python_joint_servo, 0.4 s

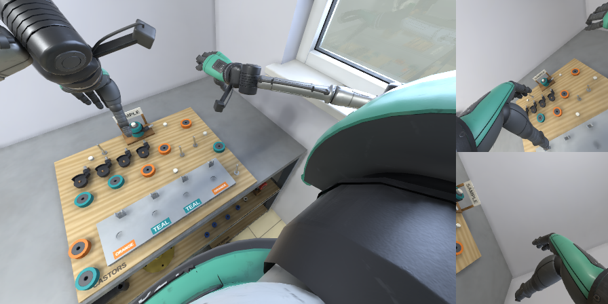R joints 32 70 -42 108 3 -33 41, 595 -348 260, 63 -31 -71, 77 41 49, 96, tips 15 -12 123, 21 106 124, 4 106 125, -13 107 122, -28 104 102. L joints 88 22 -77 108 52 -97 79, 463 -29 336, 0 0 -100, -100 0 0, 96, tips 15 12 123, 21 -106 124, 4 -106 125, -13 -107 122, -28 -104 102. Torso joints 339. Base. Camera 80 -44 608, 48 -36 -80, -58 -82 2
right.servo_j([0.562, 1.215, -0.734, 1.892, 0.050, -0.577, 0.722])
right.gripper.move(0.096)
right.move_thumb(0.015, -0.012, 0.123)
right.move_index(0.021, 0.106, 0.124)
right.move_middle(0.004, 0.106, 0.125)
right.move_ring(-0.013, 0.107, 0.122)
right.move_little(-0.028, 0.104, 0.102)
left.servo_j([1.531, 0.386, -1.349, 1.884, 0.910, -1.686, 1.382])
left.gripper.move(0.096)
left.move_thumb(0.015, 0.012, 0.123)
left.move_index(0.021, -0.106, 0.124)
left.move_middle(0.004, -0.106, 0.125)
left.move_ring(-0.013, -0.107, 0.122)
left.move_little(-0.028, -0.104, 0.102)
torso.move(0.339)
base.move(0.000, 0.000, 0.000)

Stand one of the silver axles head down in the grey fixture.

right.servo_j([0.688, 0.878, -0.693, 1.747, 0.346, -0.846, 0.209])
left.servo_j([1.531, 0.385, -1.349, 1.883, 0.910, -1.685, 1.382])
